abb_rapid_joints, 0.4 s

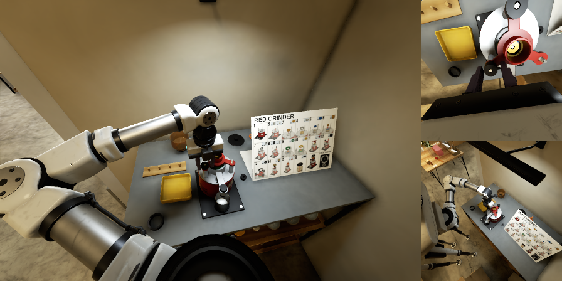R joints -75 100 76 132 73 94 104, 579 46 193, -1 0 -100, 31 -95 0, 37. Torso joints 633. Base. Head 4 44. Camera 252 5 629, 72 5 -69, 6 -100 0
MoveAbsJ [-75.1,100.0,76.1,131.5,72.8,93.9,103.9], vmax, fine, tool0;
g_MoveTo 37.4;
Set_torso [632.6];
Set_base [0.0,0.0,0.0];
Set_head [3.7,43.6];

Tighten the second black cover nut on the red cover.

MoveAbsJ [-76.5,106.4,78.6,131.5,69.8,87.8,57.1], vmax, fine, tool0;
Set_base [0.1,0.0,0.0];
